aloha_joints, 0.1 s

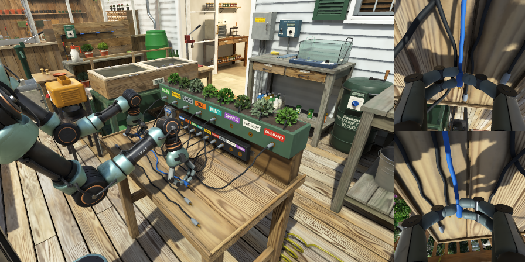R joints 21 -7 92 -24 -109 -6, 529 -260 43, 5 -28 -96, 100 -1 6, 5, tips 0 -13 130, 12 8 131, -12 11 132. L joints 28 -9 82 -21 -106 -2, 568 219 42, 6 20 -98, -100 0 -6, 6, tips 0 13 130, 12 -9 131, -12 -11 132. Torso joints 708. Base. Camera 138 -826 629, 56 69 -47, 77 -64 -3
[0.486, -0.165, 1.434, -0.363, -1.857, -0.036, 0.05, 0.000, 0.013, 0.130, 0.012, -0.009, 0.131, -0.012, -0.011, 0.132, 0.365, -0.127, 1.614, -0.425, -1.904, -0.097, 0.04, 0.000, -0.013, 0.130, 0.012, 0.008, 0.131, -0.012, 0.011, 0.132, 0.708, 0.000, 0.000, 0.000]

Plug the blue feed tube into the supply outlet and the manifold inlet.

[0.479, -0.165, 1.453, -0.361, -1.869, -0.040, 0.00, 0.000, -0.005, 0.117, 0.012, 0.006, 0.121, -0.012, 0.006, 0.122, 0.363, -0.129, 1.625, -0.428, -1.912, -0.101, 0.00, 0.000, 0.012, 0.109, 0.012, -0.012, 0.116, -0.012, -0.013, 0.116, 0.708, 0.000, 0.000, 0.000]
